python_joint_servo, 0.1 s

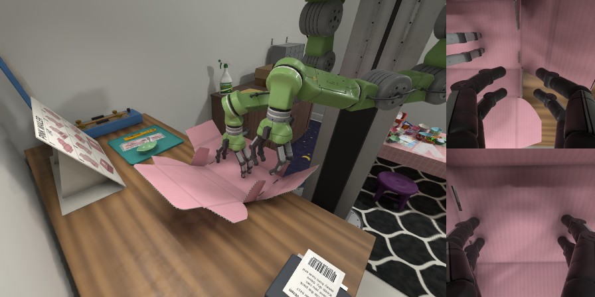R joints 9 -18 67 49 41 -120 -58, 499 -260 796, 1 0 -100, 1 100 0, 118, tips 18 -67 147, 18 67 147, -18 67 147, -18 -67 147. L joints -33 11 66 29 44 -127 -15, 541 -85 915, 7 -3 -100, 5 100 -3, 42, tips 18 29 146, 18 -29 147, -18 -29 146, -18 29 147. Torso joints 702. Base. Camera 989 162 1287, -60 -59 -54, -69 72 -1
right.servo_j([0.158, -0.313, 1.164, 0.862, 0.718, -2.088, -1.007])
right.gripper.move(0.118)
right.move_thumb(0.018, -0.067, 0.147)
right.move_index(0.018, 0.067, 0.147)
right.move_middle(-0.018, 0.067, 0.147)
right.move_ring(-0.018, -0.067, 0.147)
left.servo_j([-0.575, 0.196, 1.147, 0.512, 0.764, -2.212, -0.264])
left.gripper.move(0.042)
left.move_thumb(0.018, 0.029, 0.146)
left.move_index(0.018, -0.029, 0.147)
left.move_middle(-0.018, -0.029, 0.146)
left.move_ring(-0.018, 0.029, 0.147)
torso.move(0.702)
base.move(0.000, 0.000, 0.000)

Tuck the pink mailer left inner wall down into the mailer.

right.servo_j([0.156, -0.303, 1.126, 0.855, 0.693, -2.049, -1.025])
right.gripper.move(0.103)
right.move_thumb(0.019, -0.067, 0.147)
right.move_index(0.018, 0.057, 0.149)
right.move_ring(-0.018, -0.064, 0.148)
left.servo_j([-0.570, 0.211, 1.080, 0.525, 0.728, -2.150, -0.314])
left.gripper.move(0.030)
left.move_thumb(0.018, 0.023, 0.145)
left.move_index(0.018, -0.019, 0.145)
left.move_middle(-0.018, -0.020, 0.144)
left.move_ring(-0.018, 0.020, 0.145)
torso.move(0.701)
